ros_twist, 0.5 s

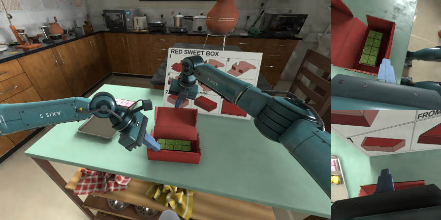R 650 -40 69, 21 20 -96, -8 -97 -22, 0. L 413 40 67, -3 -62 -78, -100 6 -1, 0. Base. Camera 115 2 444, 80 2 -60, 2 -100 0

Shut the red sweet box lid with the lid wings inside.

right_twist: {linear: {x: -0.027, y: 0.002, z: 0.004}, angular: {x: 0.00, y: 0.00, z: 0.00}}
right_gripper: {position: 0.000}
left_twist: {linear: {x: 0.000, y: 0.000, z: 0.000}, angular: {x: 0.00, y: 0.00, z: 0.00}}
left_gripper: {position: 0.000}
cmd_vel: {linear: {x: 0.000, y: 0.000}, angular: {z: 0.000}}
